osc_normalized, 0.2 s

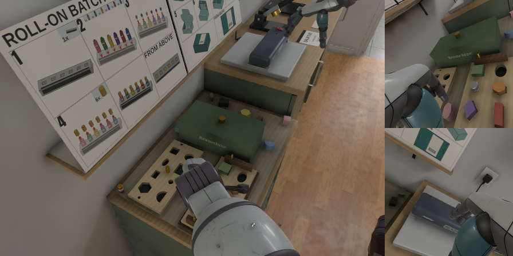R 631 -346 283, 4 0 -100, 100 -2 4, 119, tips 21 -14 152, 30 130 154, 6 130 155. L 621 357 93, 4 -1 -100, -74 67 -3, 42, tips 22 -15 153, 21 -100 154, 9 -54 93. Camera 357 695 783, 45 -55 -70, -79 -62 -2

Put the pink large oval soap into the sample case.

[0.000, 0.000, 0.000, 0.000, 0.000, 0.000, -1.00, 0.000, 0.000, 0.000, 0.000, 0.000, 0.000, 0.000, 0.000, 0.000, 0.133, -0.022, -0.029, -0.006, 0.011, -0.338, 0.30, 0.000, 0.000, 0.000, 0.000, 0.000, 0.000, 0.000, 0.000, 0.000]
